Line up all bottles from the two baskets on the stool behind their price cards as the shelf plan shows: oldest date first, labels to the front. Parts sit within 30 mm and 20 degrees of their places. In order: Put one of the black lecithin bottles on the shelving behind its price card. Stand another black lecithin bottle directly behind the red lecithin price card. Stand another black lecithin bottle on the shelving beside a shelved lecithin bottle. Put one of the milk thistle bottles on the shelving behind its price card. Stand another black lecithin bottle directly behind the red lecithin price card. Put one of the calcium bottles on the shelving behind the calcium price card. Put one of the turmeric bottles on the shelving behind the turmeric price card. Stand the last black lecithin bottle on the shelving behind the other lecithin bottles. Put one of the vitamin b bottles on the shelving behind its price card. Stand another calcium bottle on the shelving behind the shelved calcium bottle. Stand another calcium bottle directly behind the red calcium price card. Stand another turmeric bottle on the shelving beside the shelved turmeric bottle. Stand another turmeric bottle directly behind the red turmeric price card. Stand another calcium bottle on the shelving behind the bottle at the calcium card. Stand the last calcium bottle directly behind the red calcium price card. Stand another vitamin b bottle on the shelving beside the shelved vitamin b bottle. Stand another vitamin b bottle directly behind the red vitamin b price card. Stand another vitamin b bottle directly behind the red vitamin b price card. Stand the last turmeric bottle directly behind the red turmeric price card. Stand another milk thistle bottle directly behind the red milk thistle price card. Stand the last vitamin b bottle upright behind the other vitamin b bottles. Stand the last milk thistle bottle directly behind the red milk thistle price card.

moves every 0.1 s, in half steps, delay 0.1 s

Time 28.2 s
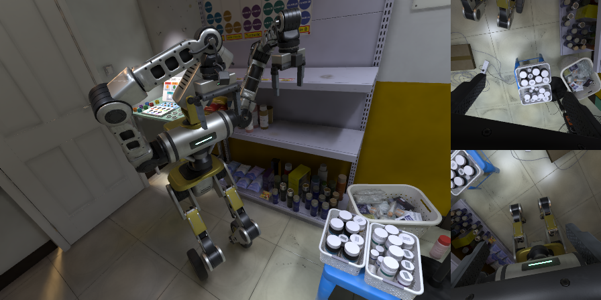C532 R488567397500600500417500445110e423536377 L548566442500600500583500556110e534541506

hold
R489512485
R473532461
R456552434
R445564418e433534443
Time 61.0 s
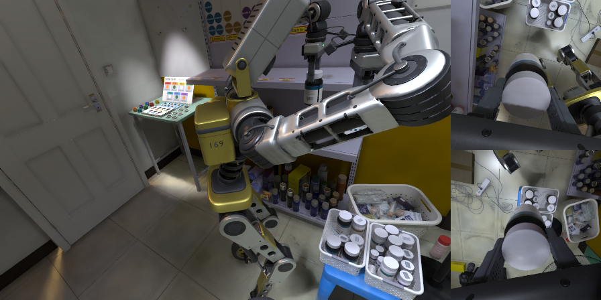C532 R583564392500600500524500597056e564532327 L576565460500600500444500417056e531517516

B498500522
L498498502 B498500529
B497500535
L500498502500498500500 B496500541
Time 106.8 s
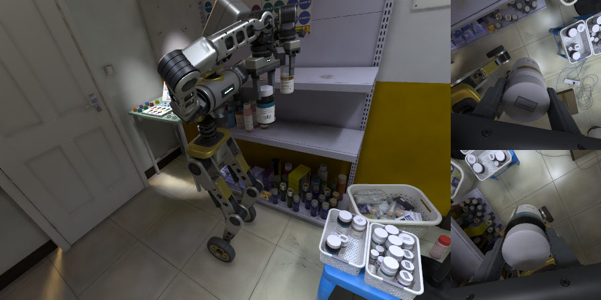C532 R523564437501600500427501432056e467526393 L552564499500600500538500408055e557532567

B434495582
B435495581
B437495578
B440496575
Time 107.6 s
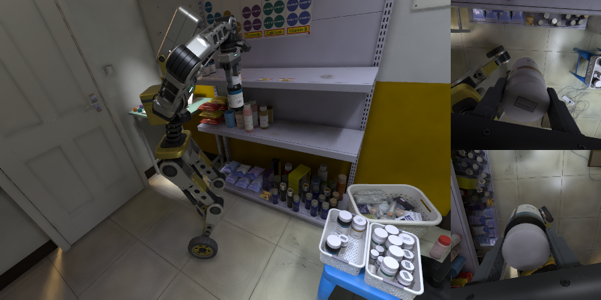C532 R496564481501600500463501407056e465526418 L496564549500600500574500433055e472532613

L502500498 B463498547
B469499540
R502500498 L502500498 B475499532
B481500523
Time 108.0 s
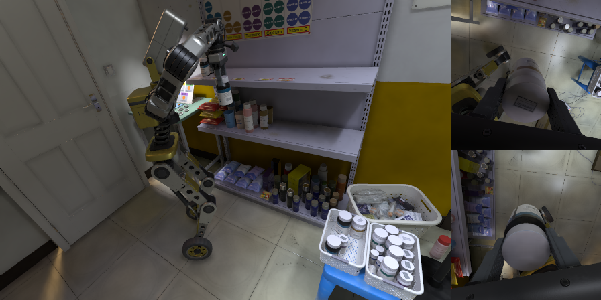C532 R485564491501600500475501403056e462526424 L477564558500600500582500442055e445532619

L502500498 B487500515
R500500498 B494500507
B502500507
B509500515
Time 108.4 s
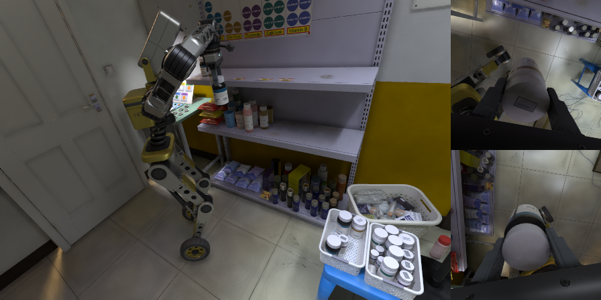C532 R483564493501600501478501402056e462526425 L473564560500600500584500445055e439532620

L504500501 B515501529
L502500502 B521501543
R502498502 B527501554
L500500502 B532502563
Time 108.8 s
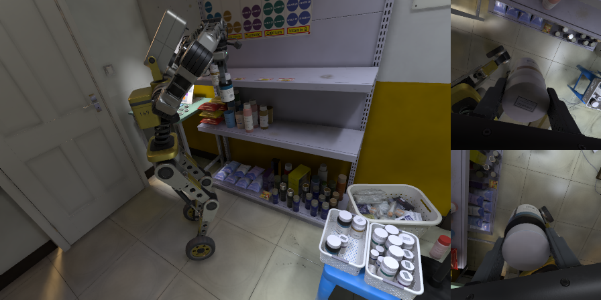C532 R493564505501600501489501401056e480526436 L475564571500600500589500455055e435532626

R501500502 B535502570
B537503575
B538503576
B538503575
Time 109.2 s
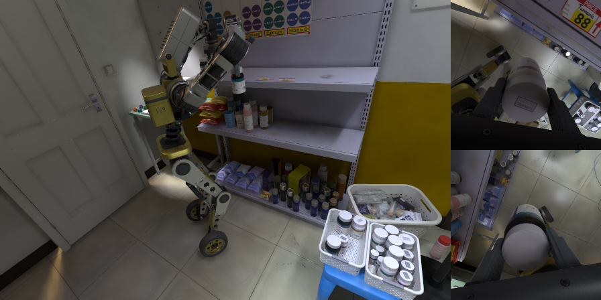C532 R508564531500600501511501401056e511526461 L477564591500600500597500476055e425532636

B536502572
B533502567
B529502559
B525501549
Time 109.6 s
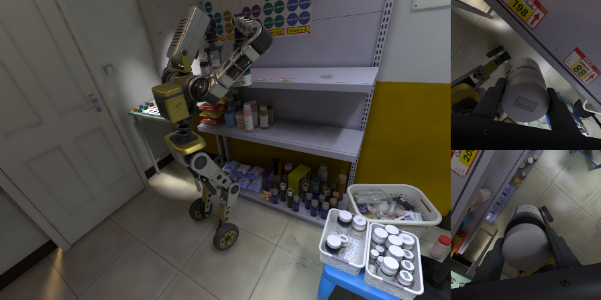C532 R517564557500600501531501405056e533526488 L474564610500600500600500496055e414532643

B519500537
R500498497 B512500524
L500498497
R498498496 L500498497
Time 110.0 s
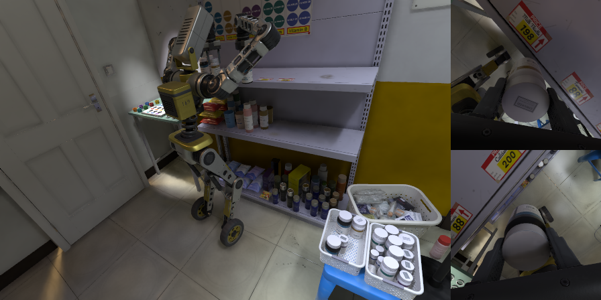C532 R519564568500600501538501408056e540526501 L472564617500600500600500504055e409532645

hold
hold
hold
R500498500
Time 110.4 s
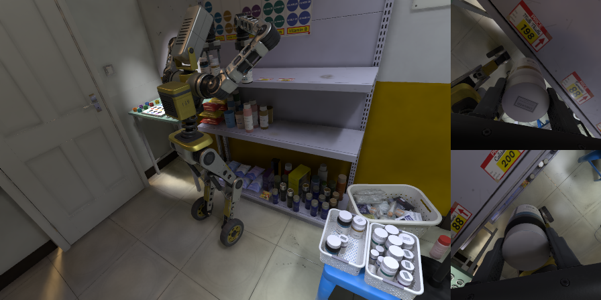C532 R519564567500600501538501408056e540526500 L472564616500600500600500503055e410532645

hold
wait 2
L507500534500532500500e492500500
L514500570500566500500e486500501
L520500594500586500500e495512509
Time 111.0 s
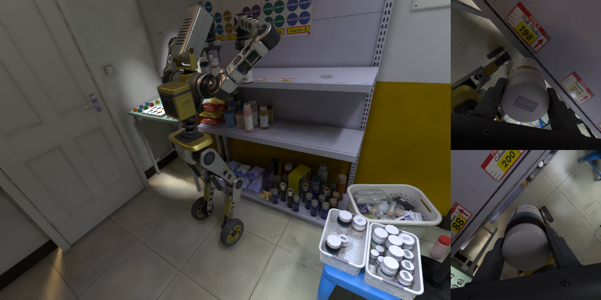C532 R519564567500600501538501408056e540526500 L472564619500600500600500494055e409532645

L520500602501594499500e508526515
L521500604501598499500e515532516
L521500604501598499500e520528513
L521504601501598499500e526524510
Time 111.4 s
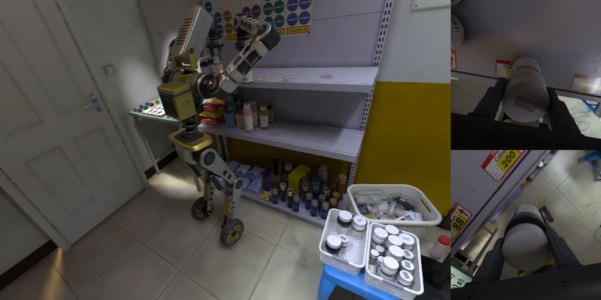C532 R519564567500600501538501408056e540526500 L477564643500600499568499427055e411538648

L521508598503592500500e528518504
L519518591501562501500e525508499
L516526577e518496495
L511530553501506499500e506494497
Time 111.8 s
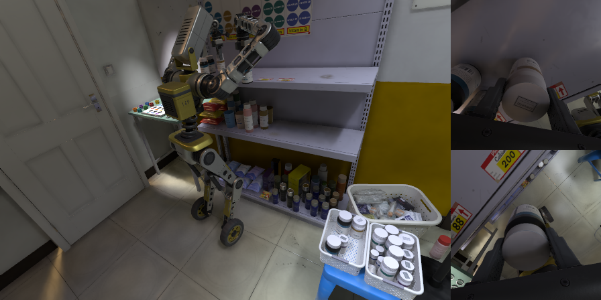C532 R519564567500600501538501408056e540526500 L480567663499600499521499402055e416539649

L505528527e497500500
L502518507
hold
hold
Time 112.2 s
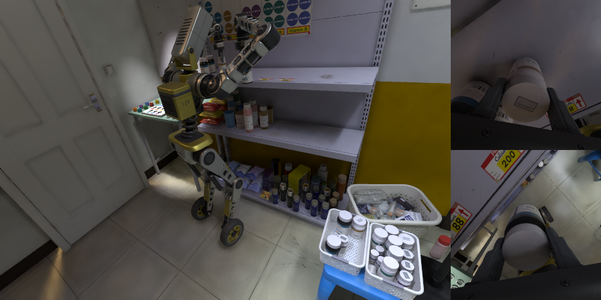C532 R519564567500600501538501408056e540526500 L481572668500600500520500402055e416540649

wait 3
L501500501
hold
hold
L501500499
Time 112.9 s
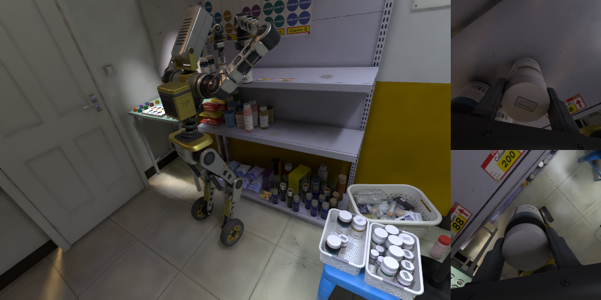C532 R519564567500600501538501408056e540526500 L481572668500600500520500402055e416540649

hold
hold
L500502500500500500510
L500502500500500500506
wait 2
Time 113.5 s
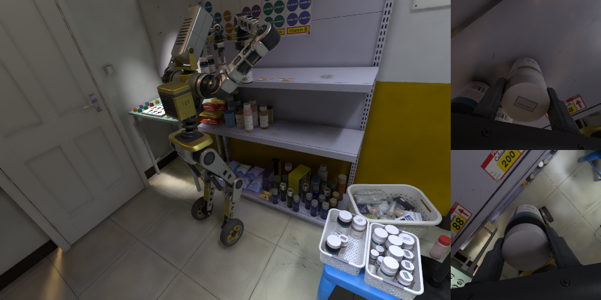C532 R519564567500600501538501408056e540526500 L482572668500600500520500402060e416540649

hold
hold
L500484500
L500456500e511472485
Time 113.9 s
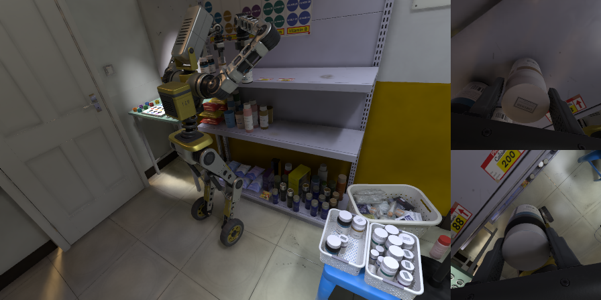C532 R519564567500600501538501408056e540526500 L482571668500600500520500402061e416539649

L500436492e510454474
L493438478e500450470
L490452455e486452471
L484470423e468460479
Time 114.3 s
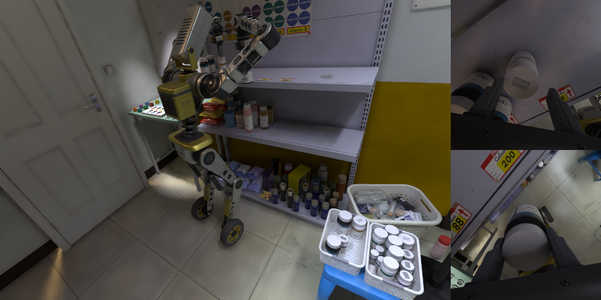C532 R519564567500600501538501408056e540526500 L481559663500600500520500402061e416529643

L480486395
L475498382
L475506379
L475516376
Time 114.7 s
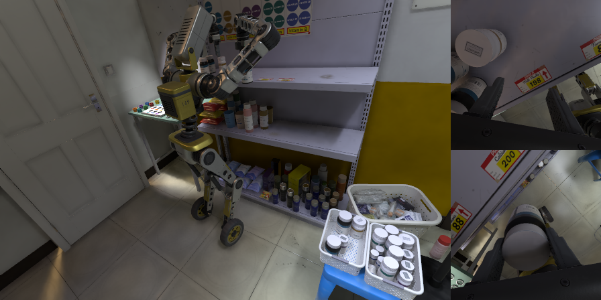C532 R519564567500600501538501408056e540526500 L477558639500600501520501402061e408525641

L475524382e478484488
L479532396e485484486
L484530426
L493516464
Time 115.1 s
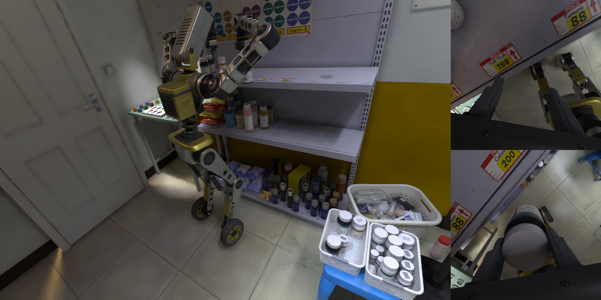C532 R519564567500600501538501408056e540526500 L473563619500600501520501402061e405522638

L498504490
hold
hold
B500500501
B500500506
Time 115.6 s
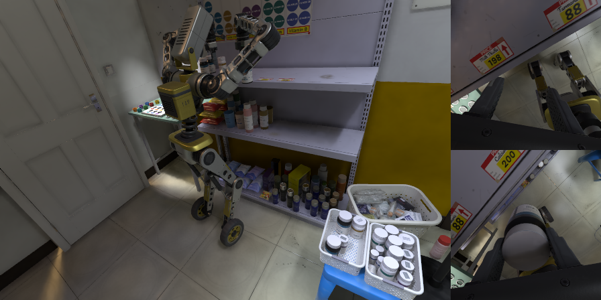C532 R519564567500600501538501408056e540526500 L472564617500600500520500402061e404522638

L500500500 B500500513
B500500521
B500500528
B500500535
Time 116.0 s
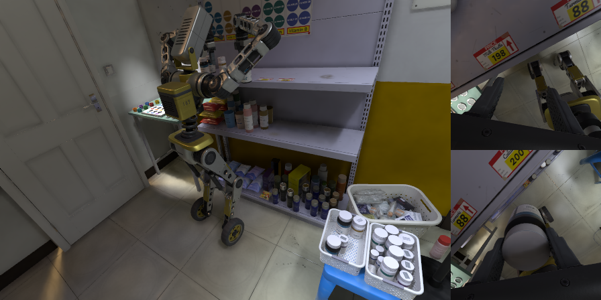C532 R517564571500600501542501409056e541526504 L468564618500600500525500403061e401522637

R499498501 B500500542
L499500501 B500500549
B500500555
L498500501500498500500 B500500560
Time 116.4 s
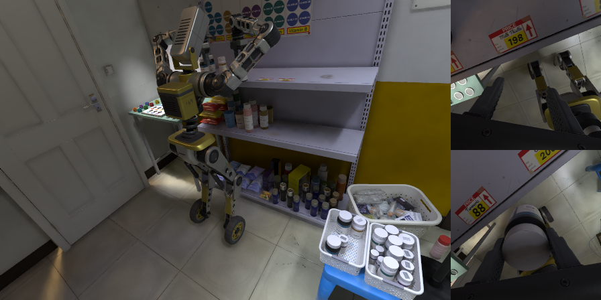C532 R510564583500600501556501417056e545526522 L455564623500600500539500408061e384522630

B500500565
B500500570
R498500501 B500500574
B500500577
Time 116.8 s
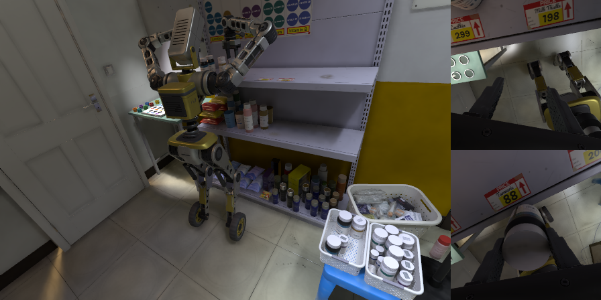C532 R500564596500600501570501428056e545526539 L439564625500600500556500417061e370522622

L499500498 B500500580
B500500583
B500500584
B500500585
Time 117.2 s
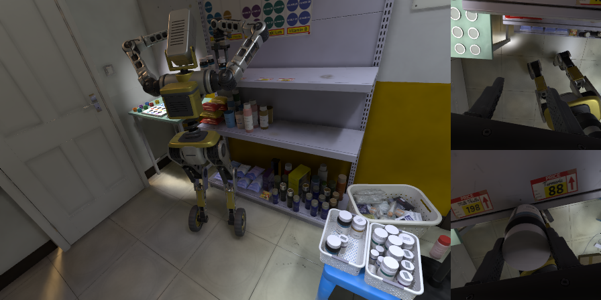C532 R481564612500600501586501450056e539526572 L414564623500600500576500435061e347522599

B500500585
B500500585
B500500583
B500500581
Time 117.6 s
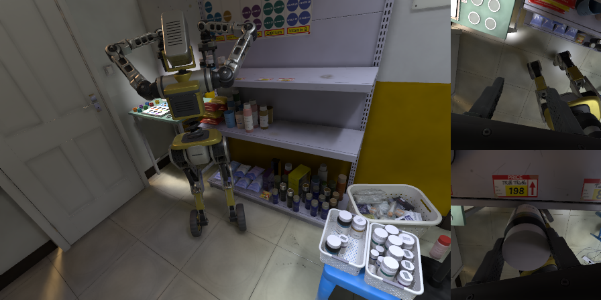C532 R459564621500600501596501473056e526526597 L392564615500600500590500457061e333522575

B500500579
B500500576
B500500572
B500500568
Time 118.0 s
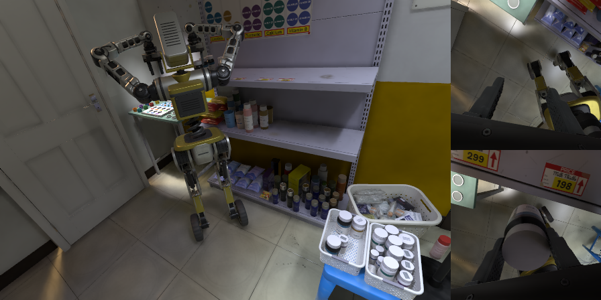C532 R439564625499600501600501496056e509526616 L374564603500600500598500478061e327522551

B500500563
B500500558
R502498501 B500500552
B500500545
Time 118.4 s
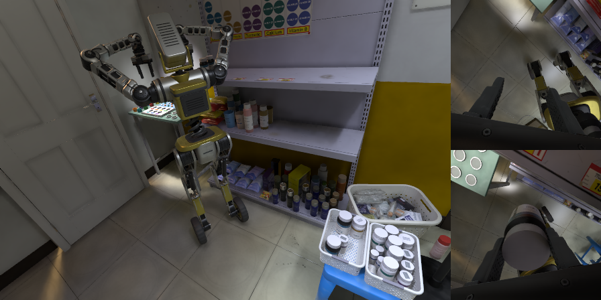C532 R423564624499600500599501513056e493526628 L363564591500600500600500496061e325522531

B500500539
B500500532
B500500525
B500500517
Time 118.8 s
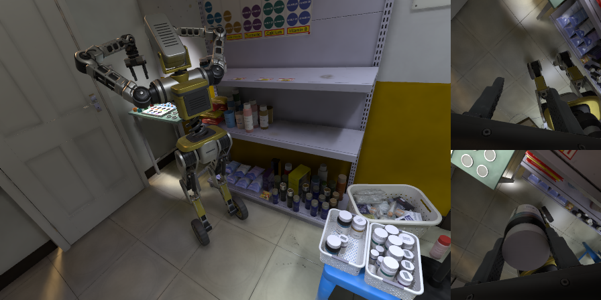C532 R414564623499600500597501523056e484526633 L358564584500600500600500506061e326522521

R503500499 L501500503500502500500 B500500510
hold
L502500501
R500498500
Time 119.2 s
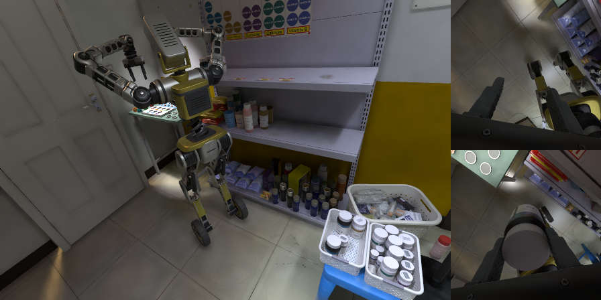C532 R413564622499600500597501525056e482526634 L357564583500600500600500507061e326522519

hold
hold
R507470515500510500500
R514438532501522498500
R521410544506530502500
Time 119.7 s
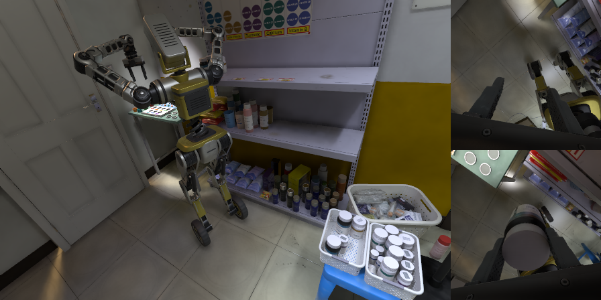C532 R414560624499600500598501520056e483525633 L357564583500600500600500507061e326522519

R526398547512534504500
R534400553520538506500e514468466
R540412562526538508500e521470466
R545430575525538510500e526482472
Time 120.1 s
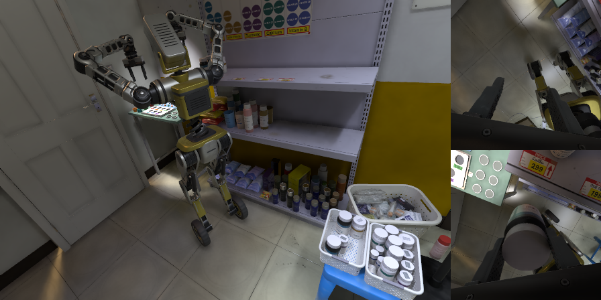C532 R420539635497599511600504494056e485518627 L357564583500600500600500507061e326522519

R550448590519538511500e526492484
R551470606511538512500e519504496
R550486614505538511500e509510508
R549496619502536508500e497514515
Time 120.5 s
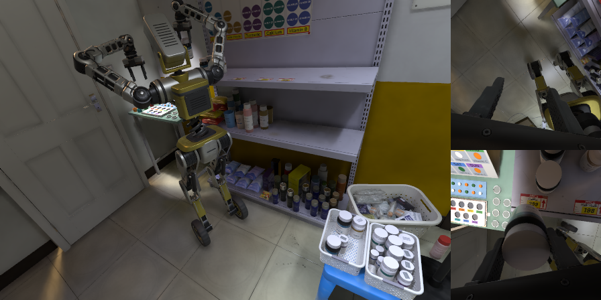C532 R430530655494597523594514467056e489519626 L357564583500600500600500507061e326522519

R548502621499536509500e488514518
R547518615499536509500e485518521
R543534607497536508500e484520523
R533556593491534503500
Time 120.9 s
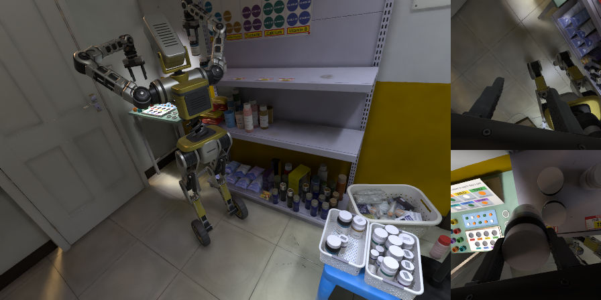C532 R440532680494597523580518444056e486522630 L357564583500600500600500507061e326522519

R520576577480532501500
R506602555474532499500
R497614537473532496500
R498604520481520496500
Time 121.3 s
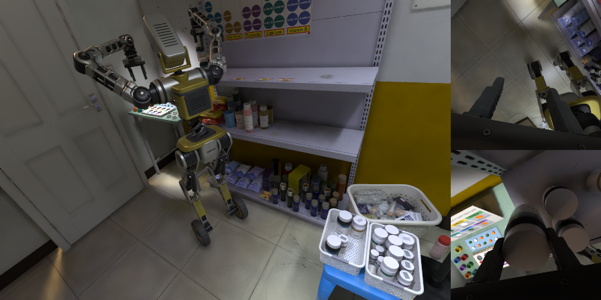C532 R443547694497599511566510426056e480528636 L357564583500600500600500507061e326522519

R498582511487506498500
R498558503e513520509
R497538501e513508502
R500516500500500500500
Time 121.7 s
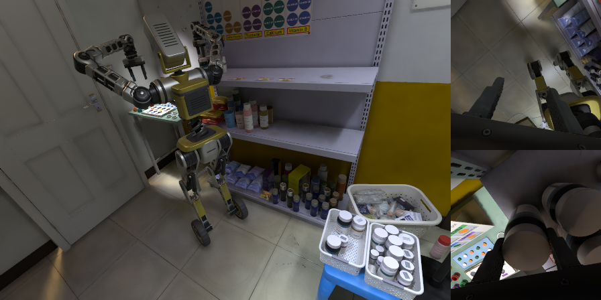C532 R442566697500600500559500420056e480536641 L357564583500600500600500507061e326522519

hold
hold
hold
R499500497500500500510
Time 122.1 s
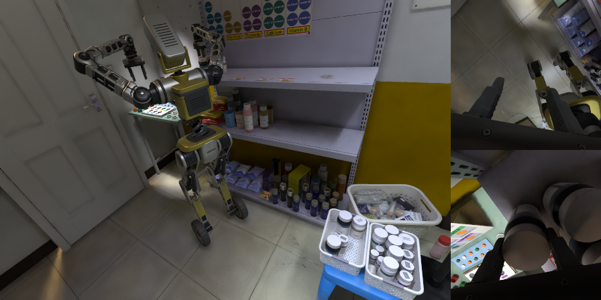C532 R442568697500600500559500420056e481536641 L357564583500600500600500507061e326522519

R499500497500500500508
R500500500
hold
R500484500
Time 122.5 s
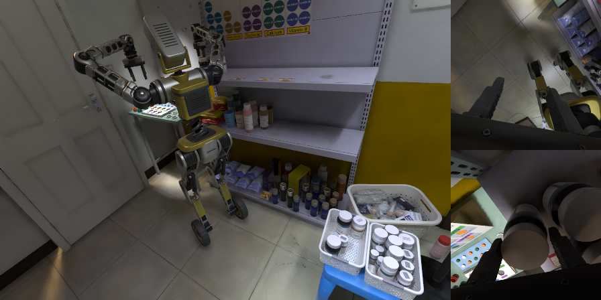C532 R442568697500600500559500420064e481536641 L357564583500600500600500507061e326522519

R500454500
R495436489
R488440472500496500500
R476454447500490500500
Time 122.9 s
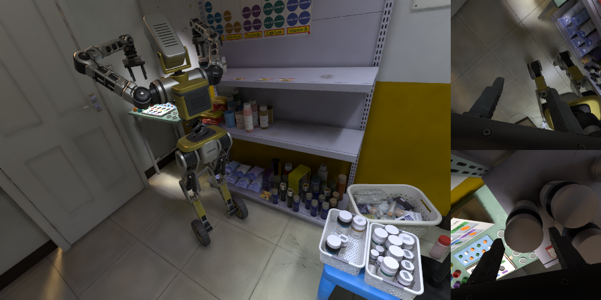C532 R442558695500600500560500420064e477533640 L357564583500600500600500507061e326522519

R465472417500484500500
R457488397498478499500e551482479
R453500388498476499500
R450508386500476500500
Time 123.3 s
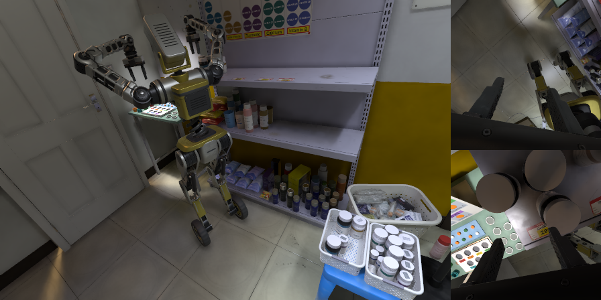C532 R434553677500600500570500428064e483529636 L357564583500600500600500506061e326522519

R449514384499476502500
R450520383497476501500e510492490
R451524384497476501500e500488490
R450528386497474501500e491486492
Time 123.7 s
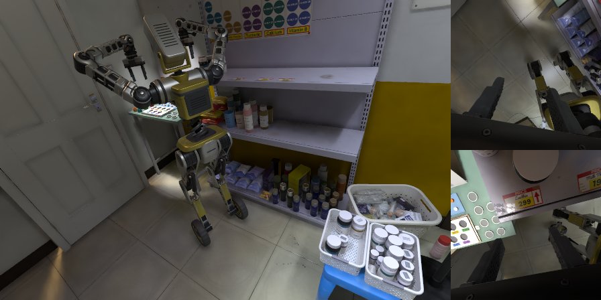C532 R424556652501600501581500442064e489528634 L357564583500600500600500507061e326522519

R450530386497474501500
R451530391499476502500
R456528402499480502500
R468522430497486501500
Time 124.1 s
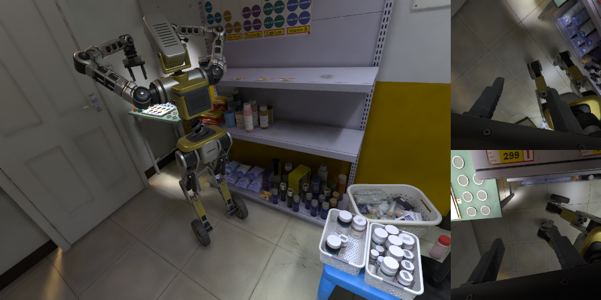C532 R414563626500600501591500459064e484524632 L357564583500600500600500507061e326522519

R485512465497492501500
hold
hold
hold
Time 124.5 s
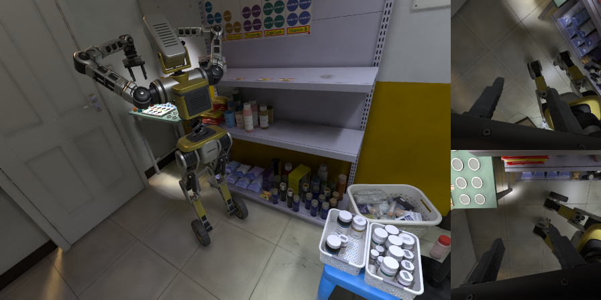C532 R412564622500600500593500462064e482523632 L357564583500600500600500507061e326522519

B497500503
B487500511
B472499523
L502498494 B458499534
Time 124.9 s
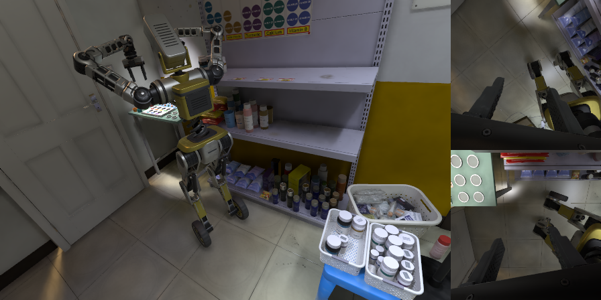C532 R412565620500600499593500464064e482523631 L358565579500600500600500509061e328522516

R502496494 B448498543
B442498549
B439497551
R500500500 B440497550
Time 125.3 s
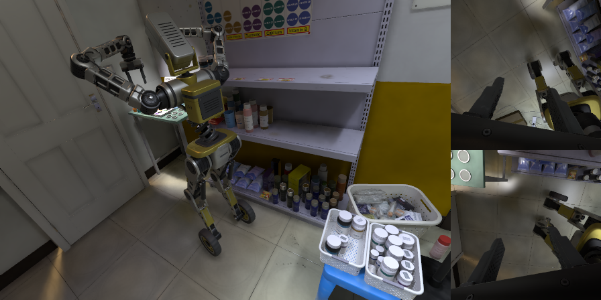C532 R415564598500600500597500477064e483523620 L367564551500600500598500522061e344522487

B446497546
B455498539
B467499529
B481500517
